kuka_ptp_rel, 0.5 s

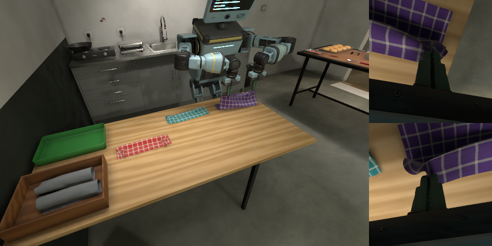R joints 116 31 -96 109 -88 85 -102, 444 -106 128, -4 0 -100, 2 100 0, 3. L joints 115 30 -96 108 -87 85 -103, 440 98 126, -6 -1 -100, 1 100 -1, 3. Torso joints 426. Base. Camera 1360 -748 681, -76 26 -59, 35 94 -4

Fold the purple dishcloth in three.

R: PTP_REL {A1 -0.23, A2 0.13, A3 -0.03, A4 0.58, A5 0.04, A6 -0.07, A7 0.39}
R: GRIP(5.5)
L: PTP_REL {A1 -0.18, A2 0.13, A3 -0.09, A4 0.79, A5 -0.29, A6 -0.15, A7 0.67}
L: GRIP(5.7)
